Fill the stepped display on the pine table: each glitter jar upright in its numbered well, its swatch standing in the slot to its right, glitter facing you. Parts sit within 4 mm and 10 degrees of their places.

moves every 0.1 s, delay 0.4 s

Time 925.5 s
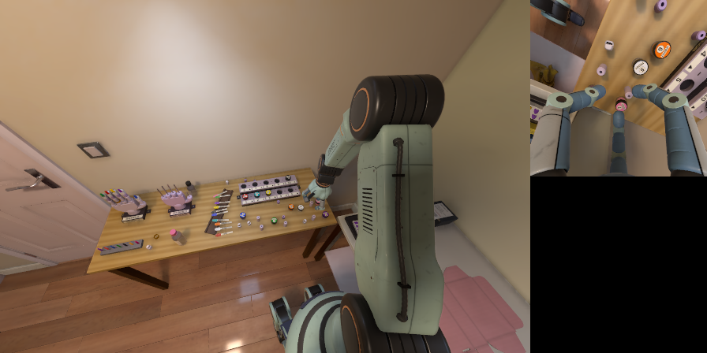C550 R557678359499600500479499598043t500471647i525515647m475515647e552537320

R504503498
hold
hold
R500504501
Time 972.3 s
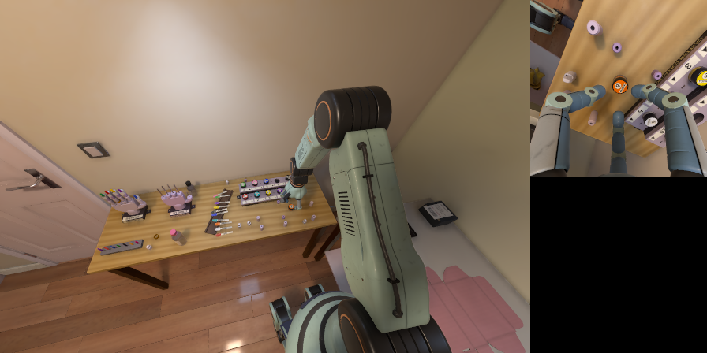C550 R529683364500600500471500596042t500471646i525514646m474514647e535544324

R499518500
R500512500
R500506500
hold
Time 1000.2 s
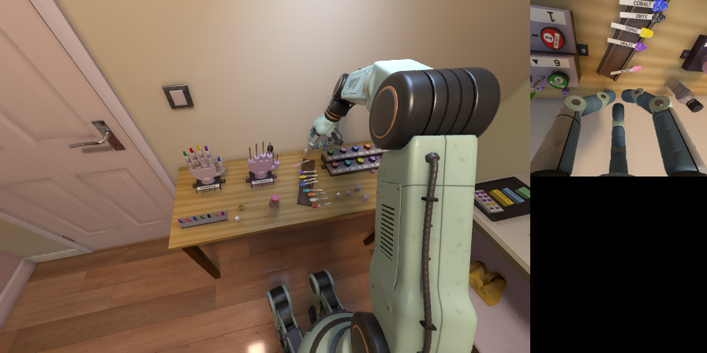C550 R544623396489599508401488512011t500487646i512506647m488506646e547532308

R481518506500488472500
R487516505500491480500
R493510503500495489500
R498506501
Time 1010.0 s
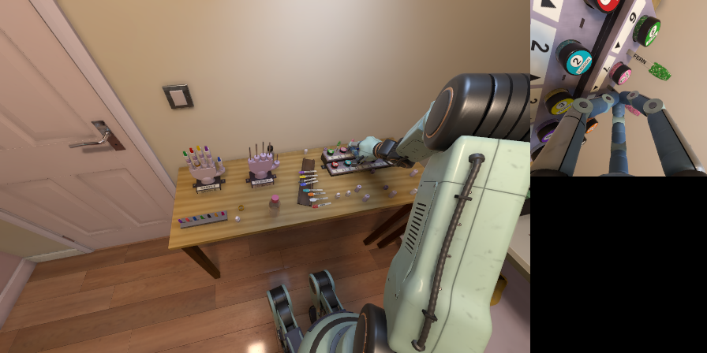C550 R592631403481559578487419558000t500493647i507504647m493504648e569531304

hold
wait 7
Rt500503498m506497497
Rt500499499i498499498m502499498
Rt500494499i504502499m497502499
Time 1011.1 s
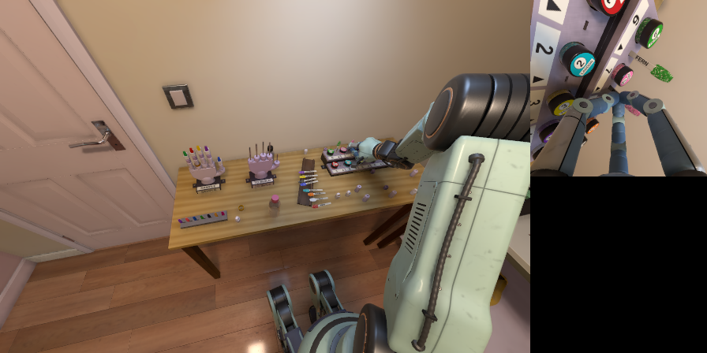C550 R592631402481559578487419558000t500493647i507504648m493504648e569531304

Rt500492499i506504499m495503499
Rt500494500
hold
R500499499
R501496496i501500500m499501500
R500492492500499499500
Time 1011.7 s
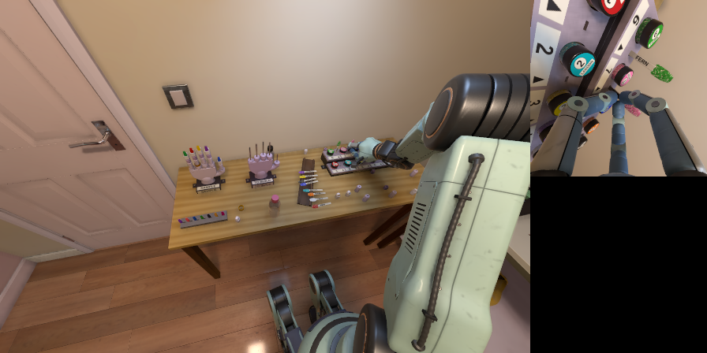C550 R592631402481559578487419558009t500486646i510506646m490506646e569531304

R498486487499497498500t500501500i500499500
R492482483497493497500i498499499m502499499
R482481481494486494500t500504498i494496497m506496497
R473483482491479490500t500501500i499499500m501499500
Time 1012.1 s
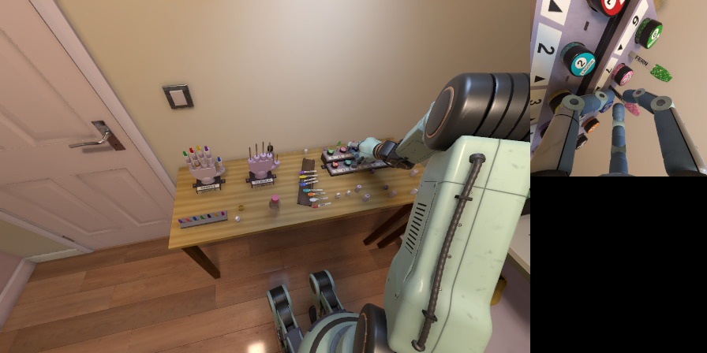C550 R592630401481559578487420558014t500485646i513508646m488507646e569529303

R466488483488474487500t500503498i496498498m504498498
R462492483486472484500t500505498i495497497m505497497
R461496484485471482500t500499501i502501501m498502501
R460498485485471480500
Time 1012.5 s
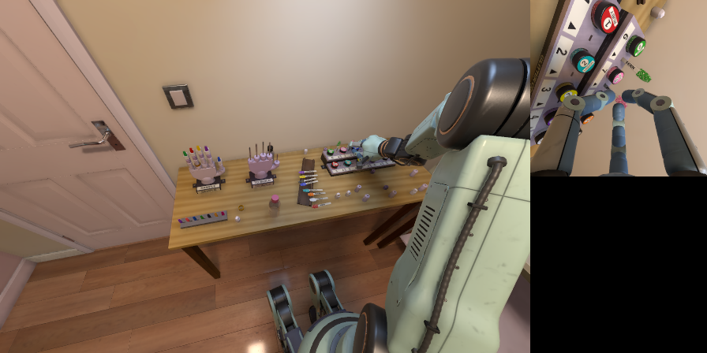C550 R586623393474565571472424559007t500487646i510506645m491505645e564522296

R459501486486471478500
R459503485486470476500
R459506485487470474500m499500501
R460509485489471473500
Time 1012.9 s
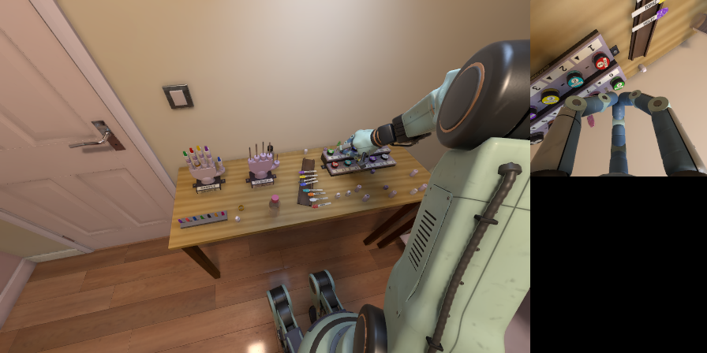C550 R570620385469584544432448552005t500489645i509505644m492505644e557519292

R460511486490471472500
R463514486492472473500
R470517489494476477500
R476517492495481481500
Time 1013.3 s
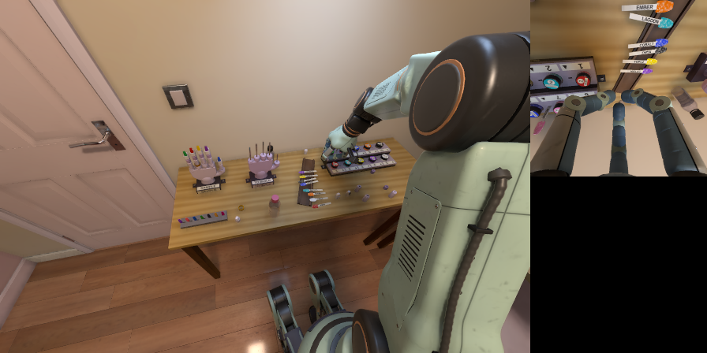C550 R553623377490598517403487521011t500487646i511506646m489507646e547518292

R484514496497488488500
R492509497498493494500
R498504498
hold
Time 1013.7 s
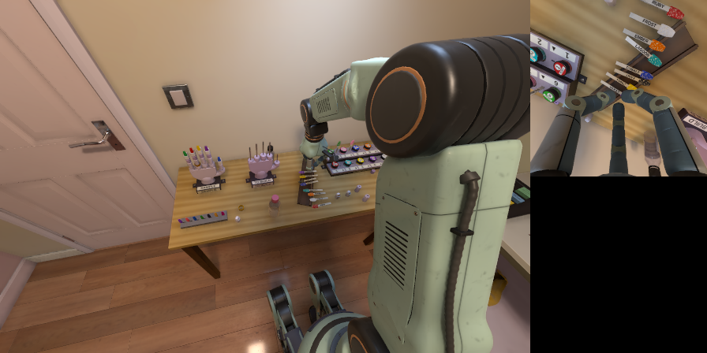C550 R539629371523597508404524483011t500487646i511506646m488507647e537521295

hold
hold
R503504497t500501500i499500500m502499499
R506508493500501500500t500504498i495497498m506496497
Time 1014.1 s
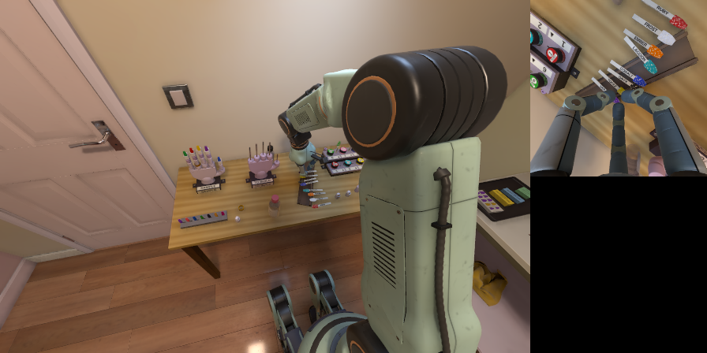C550 R536632370530595509409531473011t500487646i511506646m488507647e535523296

R509513488t500501500i499500500m502499499
R510516486500501501500t500504499i496497498m505497498
R508517489t500498501i502501501m498502501
R505517493500501500500t500502499i498499499m502499499
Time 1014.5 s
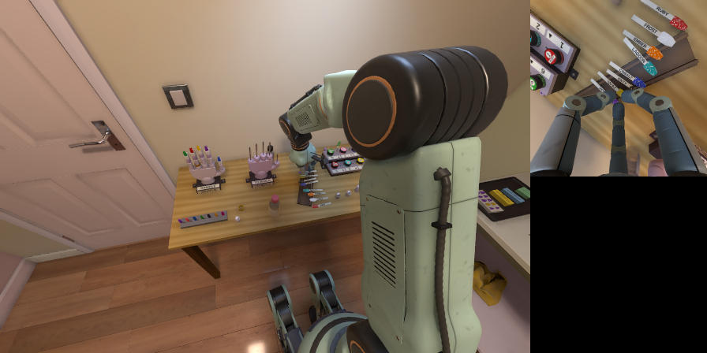C550 R537634369530595508409531474008t500488646i510506646m490506646e535522296

R502513497t500498501i502502502m497502502
R501508499t500503499i498499499m502499499
R500504500t500505498i494497497m506496497
R500502500t500500501i501500501m498501501
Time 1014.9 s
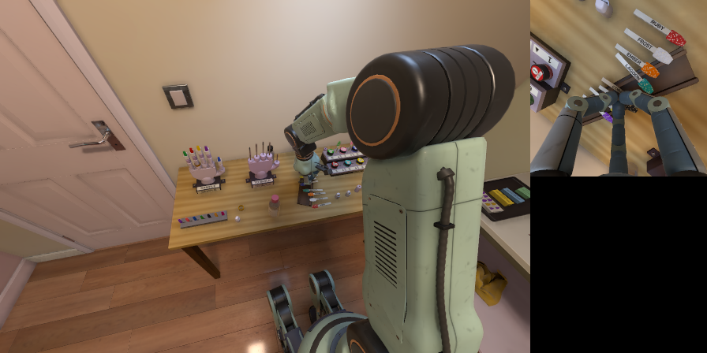C550 R541641364529595508408531475004t500489646i509505645m492505645e536523296

Ri502501502
Rt500502501i499499502m501499502
Rt500505500i497498500
Rt500505500i495498500
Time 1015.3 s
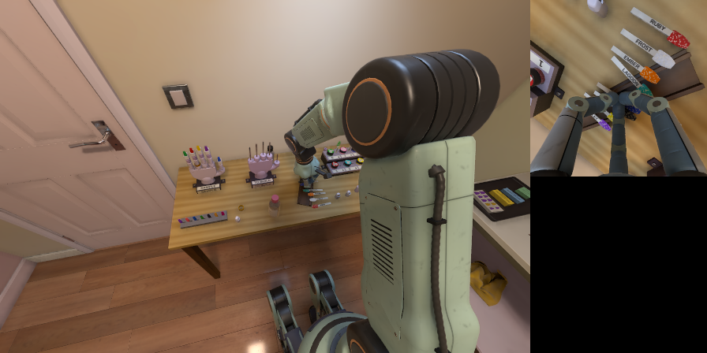C550 R541643364530595508408531475002t500490646i508504646m493504645e536524297

Rt500502499i498499499m501500500
Rt500505497i494497497m504498498
Rt500506497i493496496m505498497
Ri494497497m505498498
Ri494497497
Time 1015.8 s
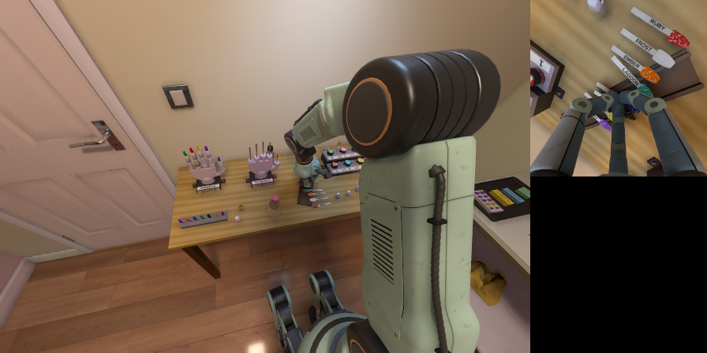C550 R541643364530595508408531475000t500492647i508504647m494503646e536524297

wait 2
R500499500t500505498
R500496500t500504498m504499498
R500491500
R500488500
R500489500
R500492500
R500496500
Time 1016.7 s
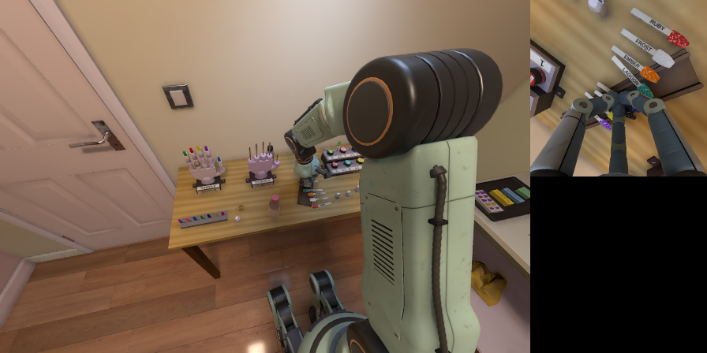C550 R541642364530595508408531475000t500493647i507504647m494504647e536523296

hold
hold
hold
Rt500501499i497498498m502500499
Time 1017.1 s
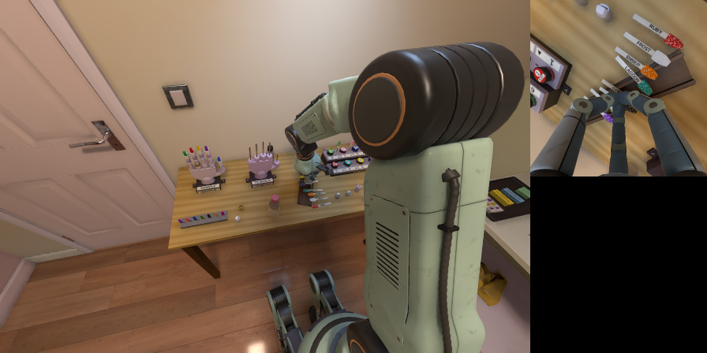C550 R541638364530595508408531475000t500493647i507504647m494504646e536521294

Rt500496499i502501499m497502500
Rt500494499i505503499m494504500
hold
hold
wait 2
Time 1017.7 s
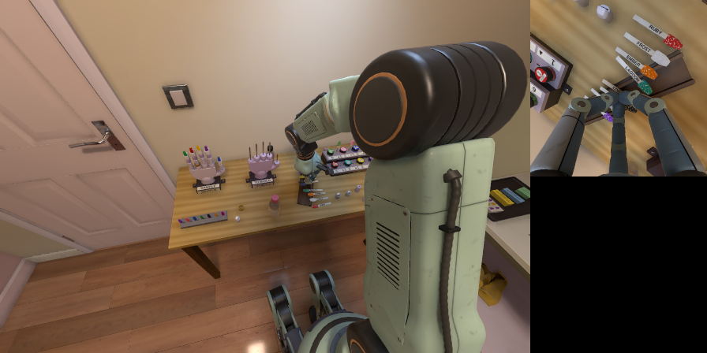C550 R541638364530595508408531475004t500489646i508505646m492505646e536521294

Rm500499500
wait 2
R500503501
R500507501
R500510501
R500512501
R499510501
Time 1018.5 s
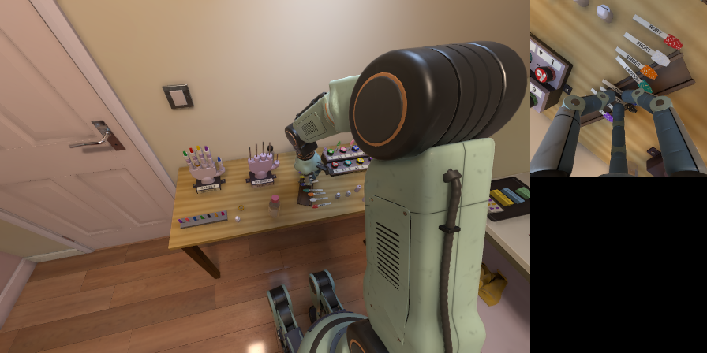C550 R541638364530595508408531475012t500486646i512507646m488507646e536522295

R499507500
R500504500
hold
hold
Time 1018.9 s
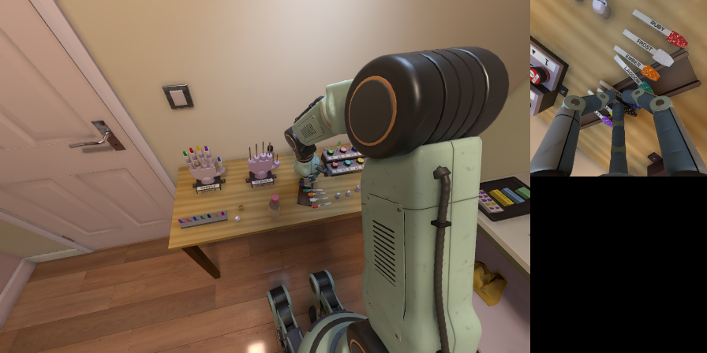C550 R541642365530595508408531475011t500486646i512507646m488507646e536524297

Rt500504500i497498500m504498500
hold
Rt500504500i497498500m504498500
Rt500504500i496498500m504498500
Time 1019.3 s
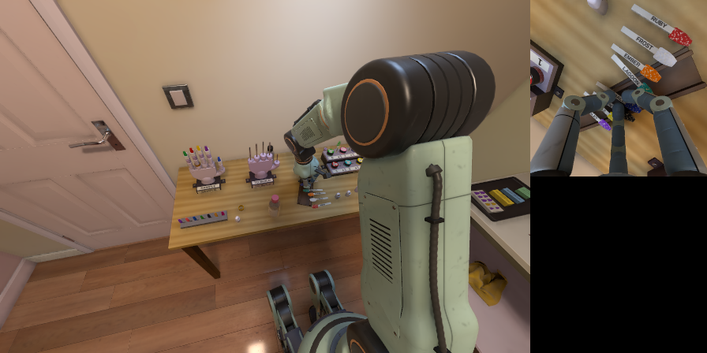C550 R541644365530595508408531475011t500486646i512507646m488506646e535524298

Rt500504500i496498500m504498500
Rt500504500i496498500m504498500
Rt500503500m502499499
Rt500504498i494497497m506497497
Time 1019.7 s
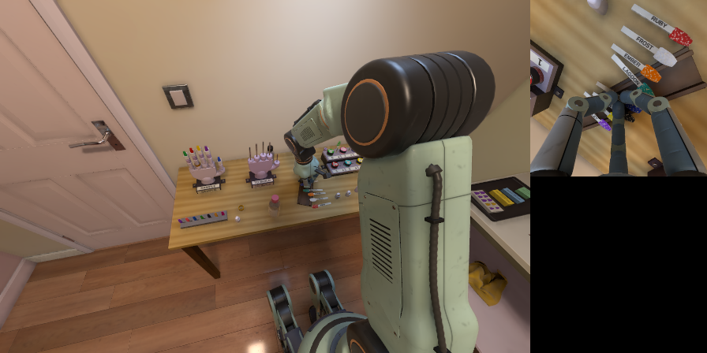C550 R541644365530595508408531475003t500491646i509505646m492504647e535524298

Rt500505497m507496496
Ri494497497
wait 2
R500498500
R500495500
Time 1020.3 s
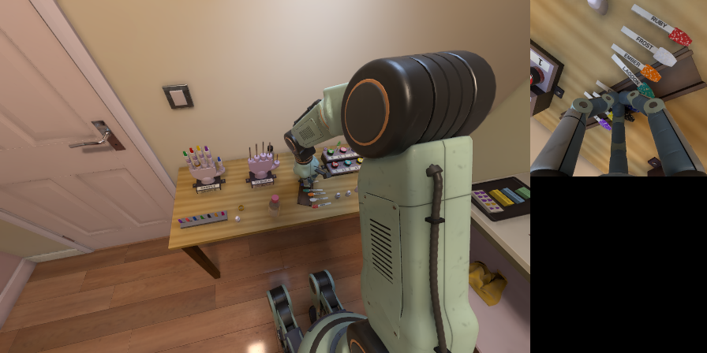C550 R541644365530595508408531475000t500493647i507504647m493503647e535524298

R500491500
R500488500
R500489500
R500492500
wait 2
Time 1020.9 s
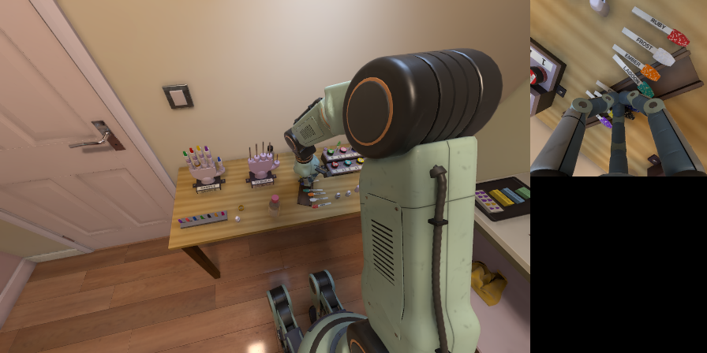C550 R541641365530595508408531475000t500493647i507504647m493503647e536522296

Rt500504498m506497497
hold
R501499500
R503495502501502501500
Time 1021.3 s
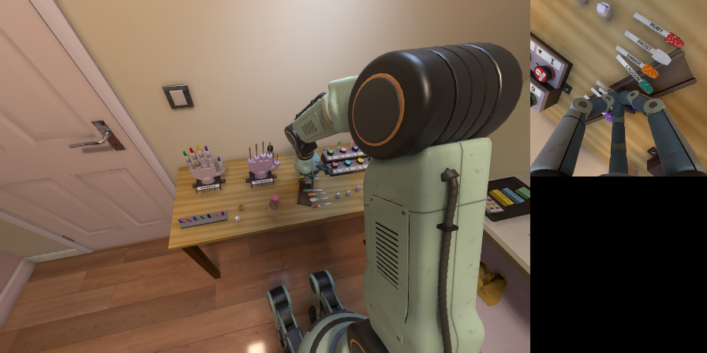C550 R541638365530595508408531475000t500493647i507504647m493503647e536522295

R506491504502505502500
R514485509504511505500
R522481514505518509500
R529481518506524512500m506497497
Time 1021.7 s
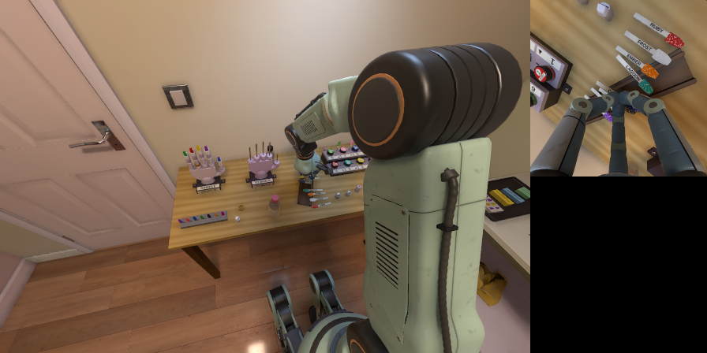C550 R541638365529595508408531476000t500493647i507504647m493504647e537521295

R532483521507527514500
R535484522507528515500
R535486521507527515500
R537488522507527516500
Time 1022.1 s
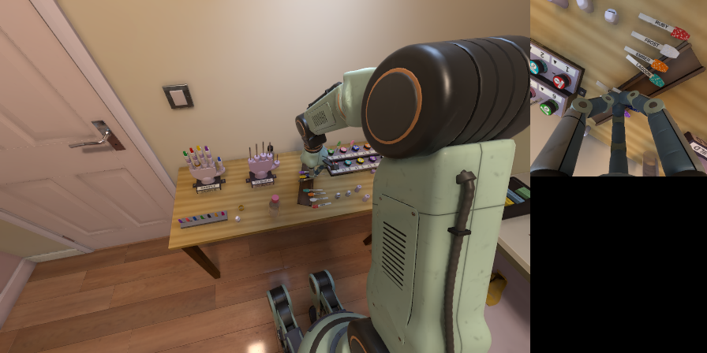C550 R548631369521597508402522497000t500493647i507504647m493504647e541520293

R536489522507526516500
R536490522508525516500t500503498
R536492521508523516500
R537493521509522517500
